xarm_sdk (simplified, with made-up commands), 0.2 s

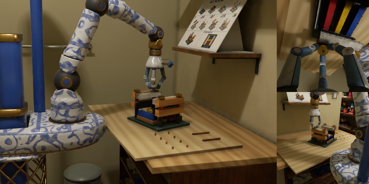R 477 91 166, 0 -1 -100, -99 -10 0, 26, tips 0 -20 147, 18 10 147, -20 11 148. Base. Camera -7 -1385 445, 26 95 -20, 97 -26 3
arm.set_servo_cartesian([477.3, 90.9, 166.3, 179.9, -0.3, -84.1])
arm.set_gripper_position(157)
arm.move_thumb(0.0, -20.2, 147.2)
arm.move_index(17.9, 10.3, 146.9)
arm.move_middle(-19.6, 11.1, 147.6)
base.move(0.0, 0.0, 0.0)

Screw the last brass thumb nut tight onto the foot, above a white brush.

arm.set_servo_cartesian([477.3, 90.5, 166.2, 179.9, -0.3, -103.4])
arm.set_gripper_position(67)
arm.move_thumb(0.0, -18.5, 146.9)
arm.move_index(14.9, 8.1, 146.7)
arm.move_middle(-16.6, 9.4, 145.8)
